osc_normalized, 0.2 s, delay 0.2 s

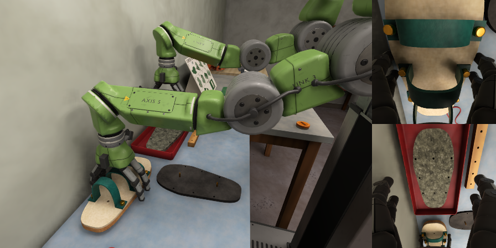R 554 -133 921, 1 0 -100, -100 2 -1, 126, tips 18 -74 147, 18 74 147, -18 74 147, -18 -74 147. L 565 220 807, 0 0 -100, -100 -1 0, 126, tips 18 71 146, 18 -71 147, -18 -71 147, -18 72 147. Base. Camera 285 569 1224, 23 -85 -47, -96 -27 2

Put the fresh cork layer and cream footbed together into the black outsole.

[0.000, 0.000, 0.000, 0.000, 0.000, 0.000, -1.00, 0.000, 0.000, 0.000, 0.000, 0.000, 0.000, 0.000, 0.000, 0.000, 0.000, 0.000, 0.000, 0.000, 0.000, 0.000, 0.000, 0.000, 0.000, -0.90, 0.000, 0.018, -0.001, 0.000, -0.009, -0.001, 0.000, 0.030, 0.000, 0.000, -0.034, 0.001, 0.000, 0.000, 0.000]
